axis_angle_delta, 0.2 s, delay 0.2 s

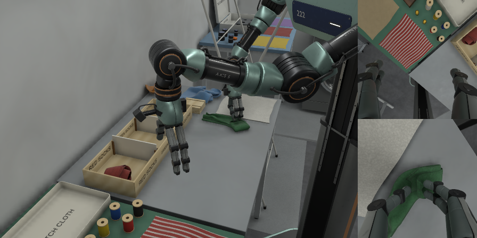R 117 -406 37, 4 32 -95, 10 94 32, 24, tips 0 -21 146, 12 20 147, -12 20 147. L 613 96 312, 0 0 -100, 0 -100 0, 126, tips 0 75 145, 12 -74 147, -12 -74 147. Base. Camera 850 755 800, -32 -81 -50, -93 38 -1

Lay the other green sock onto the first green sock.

right position: -0.1 0.1 0.3; rotation: -0.99 0.17 0.00 3.9; gripper: 3.7; thumb: 0.0 -0.8 0.0; index: 0.0 0.8 0.0; middle: 0.0 0.8 0.0
left position: 0.0 0.0 0.0; rotation: -0.81 0.58 -0.02 0.1
base: 0.0 0.0 0.0
